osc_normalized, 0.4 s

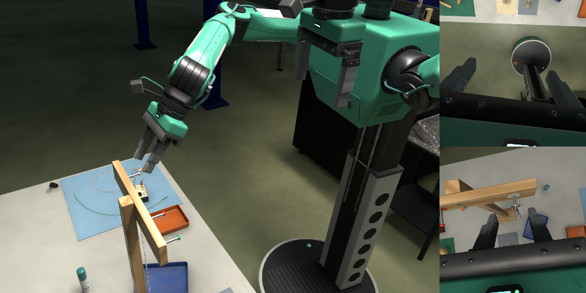R 785 182 1315, 56 9 -82, 15 -99 -1, 47. L 493 359 1525, 0 0 -100, 0 -100 0, 110. Camera 872 837 1781, -31 -77 -55, -93 36 2

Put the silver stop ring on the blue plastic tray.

[0.083, -0.018, -0.132, -0.005, -0.006, -0.001, 0.41, 0.000, 0.000, 0.000, 0.000, 0.000, 0.000, -1.00]
